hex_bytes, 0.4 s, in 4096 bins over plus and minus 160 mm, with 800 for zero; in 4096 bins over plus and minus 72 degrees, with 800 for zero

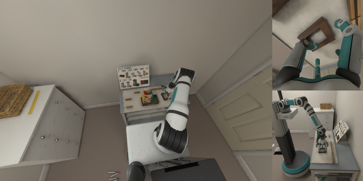R 402 980 636, 0 100 0, 97 0 25, 84, tips 0 -6 140, 74 -24 146, 42 58 146, -42 58 146, -74 -24 147. Base. Camera 1050, 0 82 58, 100 0 0

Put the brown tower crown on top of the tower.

80080080080080080043080068E83C80080080081481B7FF7F780F801800800800800800800
